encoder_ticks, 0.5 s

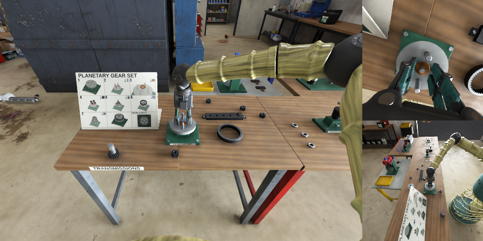R joints 113 11 65 92 114 71 59, 729 132 952, 0 0 -100, 22 -98 0, 37. Torso joints 589. Base. Camera 134 17 1448, 75 16 -64, 20 -98 0
3337,2177,2789,3092,3340,2855,2716,37,589,0,0,2048

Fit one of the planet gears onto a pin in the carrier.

3361,2219,2793,3060,3348,2886,2660,48,590,0,0,2048
